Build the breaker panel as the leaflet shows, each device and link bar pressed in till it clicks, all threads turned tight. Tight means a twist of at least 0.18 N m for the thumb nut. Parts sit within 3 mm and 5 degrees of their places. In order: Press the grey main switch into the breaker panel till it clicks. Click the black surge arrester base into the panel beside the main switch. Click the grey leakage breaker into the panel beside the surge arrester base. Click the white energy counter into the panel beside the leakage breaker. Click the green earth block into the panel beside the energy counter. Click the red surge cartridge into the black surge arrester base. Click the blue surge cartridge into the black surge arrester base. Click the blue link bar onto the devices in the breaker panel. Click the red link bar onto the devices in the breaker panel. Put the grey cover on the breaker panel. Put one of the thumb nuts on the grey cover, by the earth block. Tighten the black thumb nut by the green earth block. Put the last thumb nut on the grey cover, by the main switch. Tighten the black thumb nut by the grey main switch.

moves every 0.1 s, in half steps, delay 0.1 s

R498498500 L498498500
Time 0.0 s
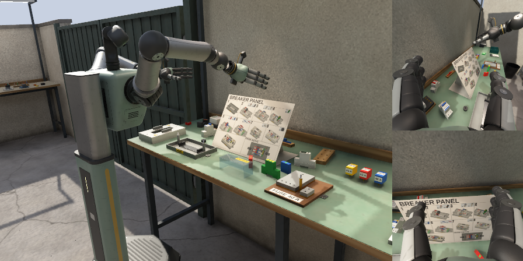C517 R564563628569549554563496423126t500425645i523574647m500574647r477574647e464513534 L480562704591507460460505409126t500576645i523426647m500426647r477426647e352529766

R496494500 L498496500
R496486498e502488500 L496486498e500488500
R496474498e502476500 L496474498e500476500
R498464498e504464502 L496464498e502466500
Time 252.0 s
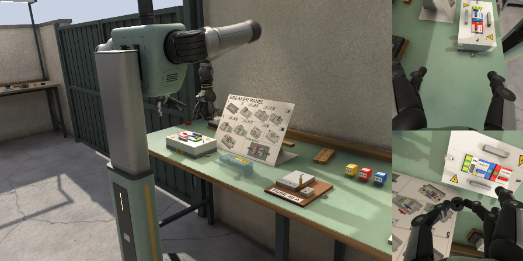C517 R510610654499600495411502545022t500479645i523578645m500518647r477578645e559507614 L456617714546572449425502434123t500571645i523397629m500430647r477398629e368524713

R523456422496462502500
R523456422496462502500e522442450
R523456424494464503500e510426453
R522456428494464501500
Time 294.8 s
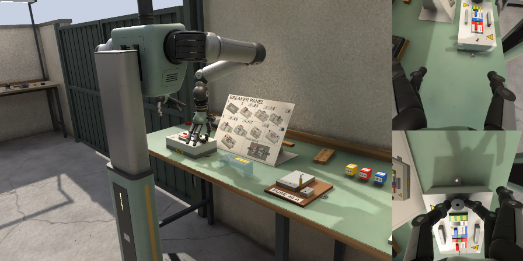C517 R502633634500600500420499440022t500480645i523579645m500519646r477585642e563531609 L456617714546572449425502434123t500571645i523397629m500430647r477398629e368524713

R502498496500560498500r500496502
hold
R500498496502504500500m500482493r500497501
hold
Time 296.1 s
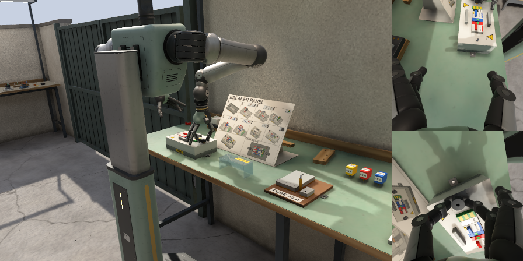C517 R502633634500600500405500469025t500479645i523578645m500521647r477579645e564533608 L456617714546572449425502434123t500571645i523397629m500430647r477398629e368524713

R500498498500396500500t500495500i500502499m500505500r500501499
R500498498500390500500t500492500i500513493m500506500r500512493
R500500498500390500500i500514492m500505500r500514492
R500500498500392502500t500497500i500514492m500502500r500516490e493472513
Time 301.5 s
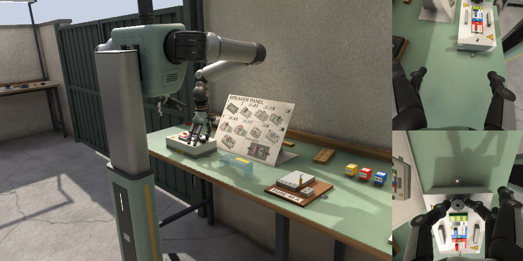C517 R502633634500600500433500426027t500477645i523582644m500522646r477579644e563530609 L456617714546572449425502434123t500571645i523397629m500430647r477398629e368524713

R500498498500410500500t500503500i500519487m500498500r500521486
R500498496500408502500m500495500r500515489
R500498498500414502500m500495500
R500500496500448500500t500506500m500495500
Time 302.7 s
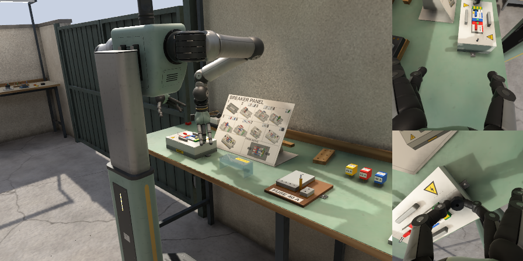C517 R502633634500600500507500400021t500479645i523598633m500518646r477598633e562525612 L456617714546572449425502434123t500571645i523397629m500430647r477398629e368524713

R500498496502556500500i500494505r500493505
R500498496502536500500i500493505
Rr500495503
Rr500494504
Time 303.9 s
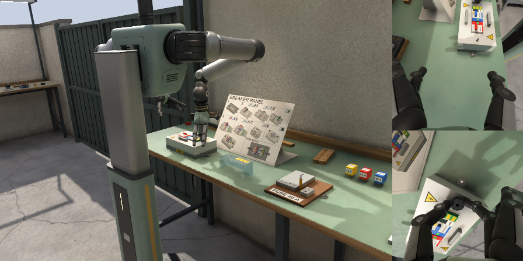C517 R502633634500600500471500404023t500478645i523587641m500519647r477585642e563527611 L456617714546572449425502434123t500571645i523397629m500430647r477398629e368524713

R502496498t500500499
Rt500496500i500502499m500505500r500501500
Rt500492500i500508495m500508500r500508495
Rt500492500i500510492r500509494
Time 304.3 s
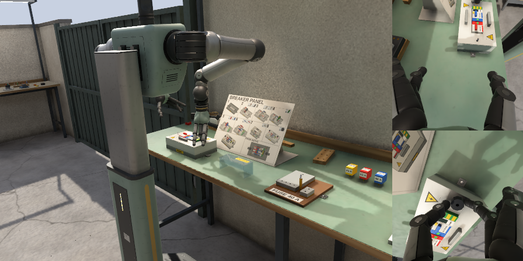C517 R502633634500600500470500405029t500475645i523589640m500522647r477588641e563527611 L456617714546572449425502434123t500571645i523397629m500430647r477398629e368524713

Rt500495500
Ri500508494r500506495
R500496498i500506495r500505496 L500494498
R502476496 L500472496
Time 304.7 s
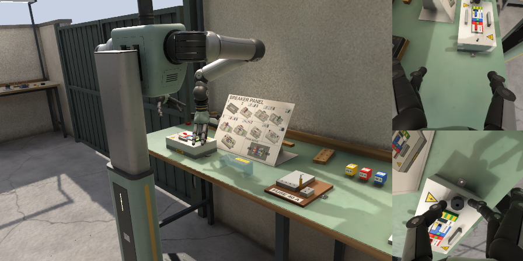C517 R502632634500600500470500405041t500469645i523600632m500528647r477596635e563527611 L456617714546572449425502434123t500571645i523397629m500430647r477398629e368524713

R505454493 L500446496
R523436484i500501499r500504496 L500426496
R540428476r500504496 L500416496
R554432469e541438440 L501430494
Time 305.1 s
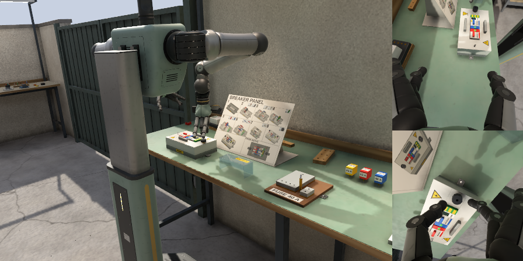C517 R505622632500600500470500405041t500469645i523602629m500528647r477599632e565520608 L455605714546572449425502434123t500571645i523397629m500430647r477398629e365521711

R561436465e542440428 L502454496
R563440464e539446420 L500478496
R565440464
R565440464
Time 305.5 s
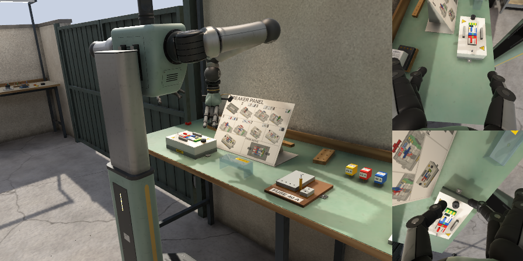C517 R517610626500600500470500405041t500469645i523602629m500528647r477599633e574508593 L456596714546573449425502434123t500571645i523397629m500430647r477398629e362519709

R565440462e520442406
R563442464e508434411
R553450467e503452421
R538462477 L500498498
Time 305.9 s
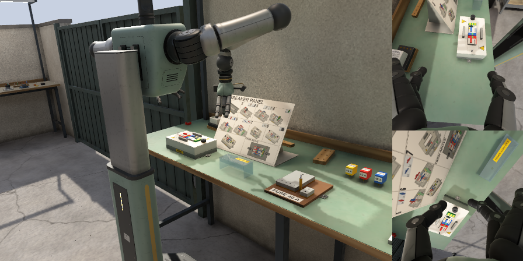C517 R531597619500600500470500404041t500469645i523602629m500528647r477599633e579495572 L456596714546572449425502434123t500571645i523397629m500430647r477398629e362519709

R527476486
R515488493
hold
hold
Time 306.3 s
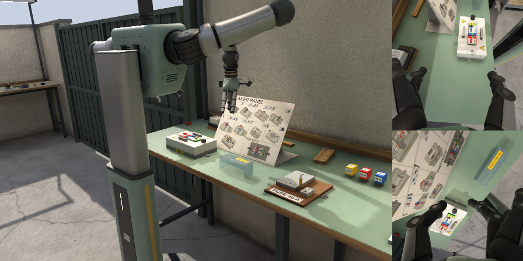C517 R538591616500600500470500404041t500469645i523602629m500528647r477599633e580492562 L456596714546572449425502434123t500571645i523397629m500430647r477398629e362519710

hold
hold
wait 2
L502498496
hold
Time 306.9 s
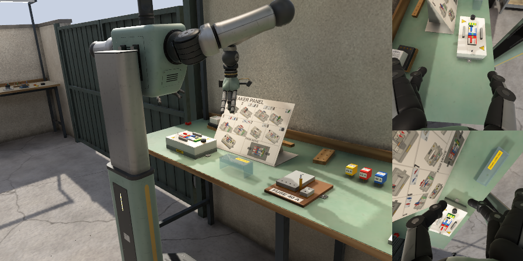C517 R538591616500600500470500404041t500469645i523602629m500528647r477599633e580492563 L456596714546572449425502434123t500571645i523397629m500430647r477398629e362519709

L500498496
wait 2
B499502497
B497509488
B493519475
B490530461
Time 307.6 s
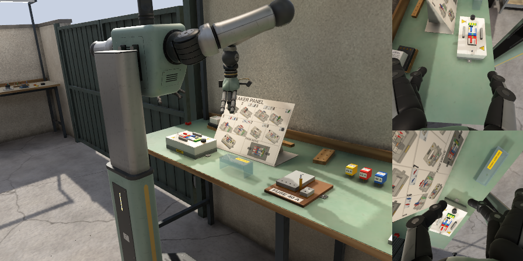C517 R537591616500600500470500405041t500469645i523602629m500528647r477599633e578492561 L456596714546572449424502435123t500571645i523397629m500430647r477398629e363519711

B487540450
B486547441
B484554433
B483556429
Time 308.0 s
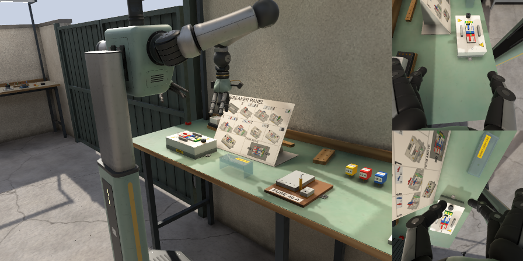C517 R528591610500600500458500409041t500469645i523602629m500528647r477599633e558492550 L460596718539573443417502445123t500571645i523397629m500430647r477398629e367519730

B483559424
L500498498 B484558425
B484558427
B484554432
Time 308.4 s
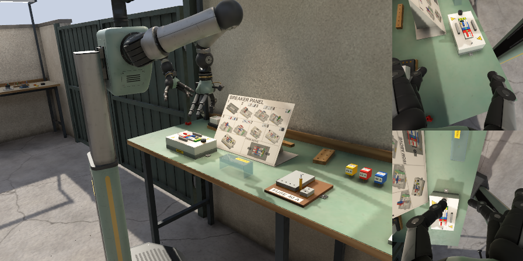C517 R509591605500600500439500421041t500469645i523602629m500528647r477599633e526492540 L466596726526572436407502464123t500571645i523397629m500430647r477398629e379519757

B486546441
B488539450
B490531460
B493521472
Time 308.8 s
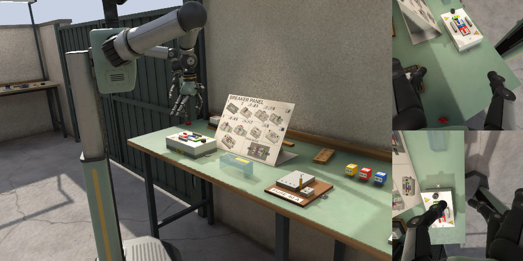C517 R491591605500600500425500434041t500469645i523602629m500528647r477599633e497492536 L473596731513572432401502483123t500571645i523397629m500430647r477398629e393519777

B496510486
hold
hold
hold
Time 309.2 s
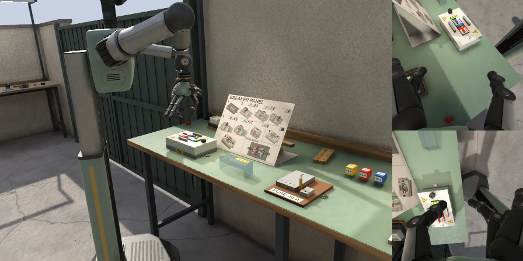C517 R486591604500600500420500440041t500469645i523602629m500528647r477599633e489492536 L476596732508572431400502490123t500571645i523397629m500430647r477398629e398519782

hold
hold
R496500500 L496500500
R498508498e500510500 L498508498e504510500
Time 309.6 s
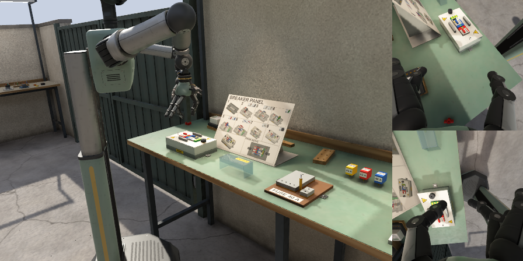C517 R486591604500600500420500439041t500469645i523602629m500528647r477599633e489492536 L476596731508572431400502490123t500571645i523397629m500430647r477398629e397519782

R498524496e500526500 L500522496e504526500
R500538496e500540500 L500534496e504540500
R500548496e502548502 L500546496e506546499
R498552498e504550502 L498552498e506546499
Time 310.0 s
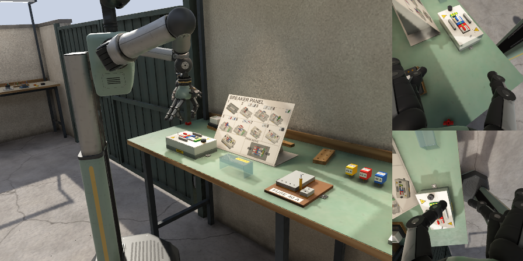C517 R486596604500600500420500439041t500469645i523602629m500528647r477599633e489497536 L476601732508572431400502490123t500571645i523397629m500430647r477398629e398524782

R498550498e504548502 L498550498e506544499
R498538498e500540500 L498538498e504540500
R498536498e500538500 L498534496e502540500
R498538496e500542500 L498536496e504542500
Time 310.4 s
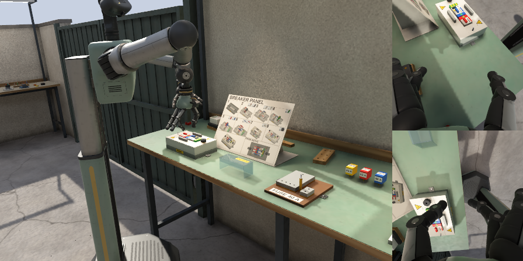C517 R486607604500600500420500440041t500469645i523602629m500528647r477599633e490507537 L476612732508572431400501490123t500571645i523397629m500430647r477398629e398534782

R498538496e500540500 L498536498e504540500
R498534498e498538500 L498534498e504540500
R498524498e496530498 L500524498e500538500
R498510498
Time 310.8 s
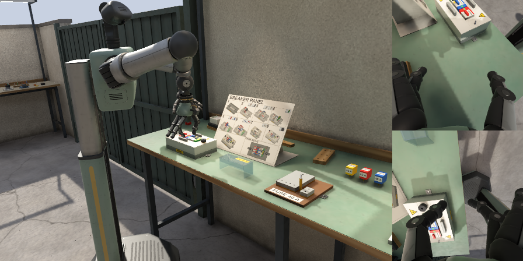C517 R486614604500600500420500440041t500469645i523602629m500528647r477599633e489516537 L476619732508572431400502490123t500571645i523397629m500430647r477398629e398542782

hold
hold
hold
R500500498
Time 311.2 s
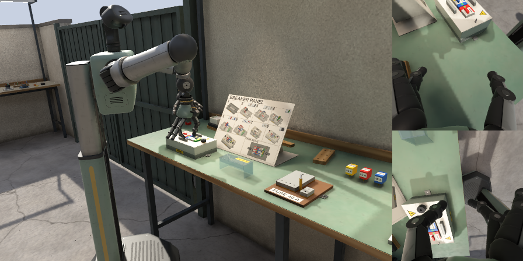C517 R486616604500600500420500439041t500469645i523602629m500528647r477599633e489517536 L476621731508572431400502490123t500571645i523397629m500430647r477398629e397545782

hold
L506496501503508494500
L515494507509516489500
L523492512513522485500
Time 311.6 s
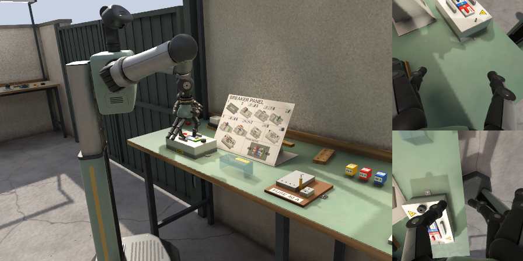C517 R486616604500600500420500439041t500469645i523602629m500528647r477599633e489517536 L477621732508573432400503492123t500571645i523397629m500430647r477398629e398545782

L527490516514524481500
L529490515514526479500
L530488517514528479500t500498500m500501500
L529488515516528480500t500495500m500505500
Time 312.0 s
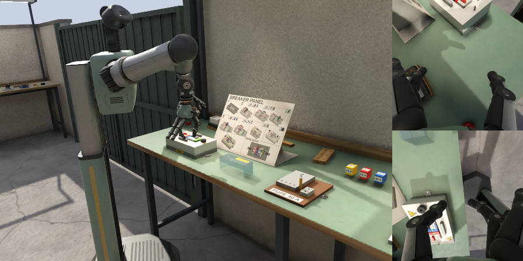C517 R486617604500600500420500439041t500469645i523602629m500528647r477599633e489517536 L482620735507578437401515508123t500571645i523397629m500430647r477398629e404545782

L527490516516528480500t500492500m500508500
L529490515516528479500t500490500m500510500
L529490515514528479500t500491500m500511500
L527490516514528481500t500493500m500511500
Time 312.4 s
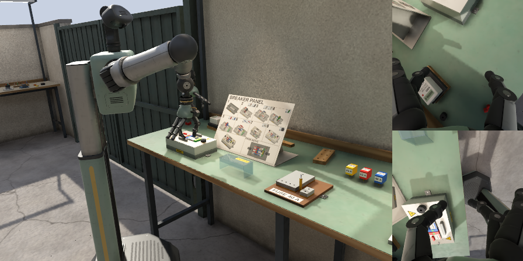C517 R486617604500600500420500439041t500469645i523602629m500528647r477599633e489517536 L490618740507584446411529534108t500564645i523397629m500438647r477398629e411544781

L530488517516526480500t500494500m500511500
L530488517516526479500t500494500m500511500
L527490516514528479500t500494499m500511500
L527490516514528481500t500493499m500511500
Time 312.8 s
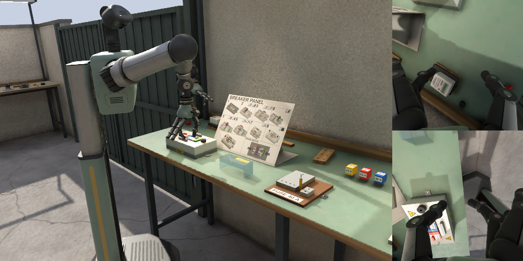C517 R486617604500600500420500439041t500469645i523602629m500528647r477599633e489517536 L496616744510588454425537555088t500556646i523397629m500451647r477398629e416543781

L527490516516528480500t500492500m500512500
L527490516516528479500t500491500m500510500
L527490514514528479500t500491500m500505500
L521492506515528483500t500491500m500504500
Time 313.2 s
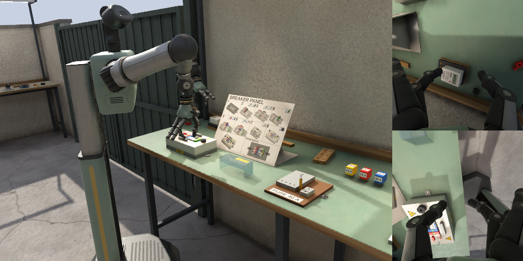C517 R486617604500600500420500439041t500469645i523602629m500528647r477599633e489517536 L503615748515591462445540573067t500549645i523397629m500464647r477398629e419542780

L514498499515530487500t500491500
L507502489515532489500t500491500e517492492
L503502486515532491500t500497499m500507498r500500501e516488497
L500502482515534491500t500486497i500503502m500523493r500503503
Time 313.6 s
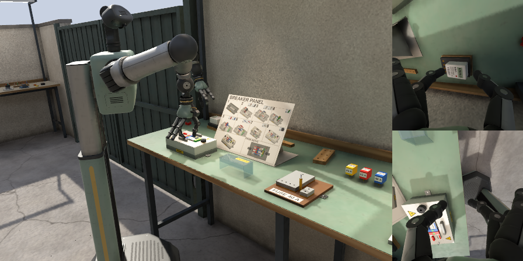C517 R486616604500600500420500439041t500469645i523602629m500528647r477599633e489517536 L507615749517593468468536588055t500539645i523397629m500467647r477398629e422541779

L498504482515534491500t500498500i500501500m500499500r500500501
L500502482515532493500t500498500i500499499
L501504484515532493500r500499499
L501504484515534491500
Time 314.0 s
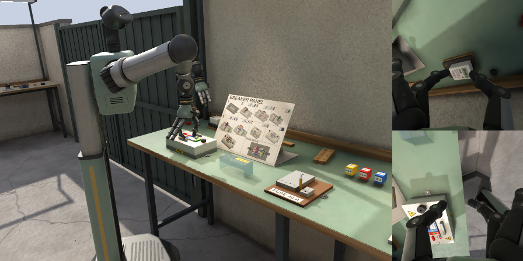C517 R486616604500600500420500439041t500469645i523602629m500528647r477599633e489517536 L507616746515595475494527596042t500533644i523399630m500474646r477398630e424540778

L498504482515534491500r500498498
L498504482515534493500
L500504482515534493500
L500504482513532493500
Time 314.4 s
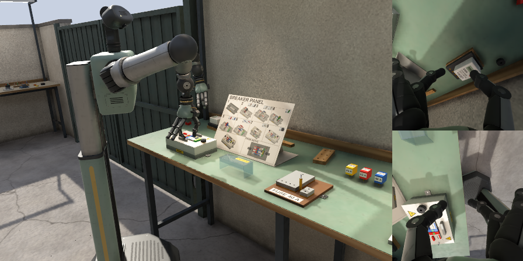C517 R486617604500600500420500439041t500469645i523602629m500528647r477599633e489517536 L508617743516597482520515597049t500534645i523397629m500468647r477400631e427540778

L501504484513532493500
L499504484515534491500
L498504482515534491500
L498504482515532491500
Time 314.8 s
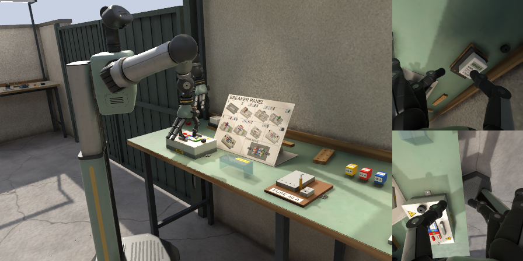C517 R486617604500600500420500439041t500469645i523602629m500528647r477599633e489517536 L508618740518598488545503589049t500534645i523397629m500468647r477400631e428540777

L501504484515532493500
L501504484515534493500
L501504484513534493500
L501504488513532493500
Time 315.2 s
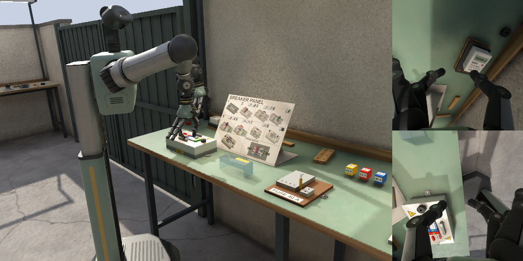C517 R486617604500600500420500439041t500469645i523602629m500528647r477599633e489517536 L509620736522597494566490575049t500534645i523397629m500468647r477400631e430540776

L502504496516532495500e512492495
L505502514518532500500
L511500531518532504500
L514502545519530510500e529482485
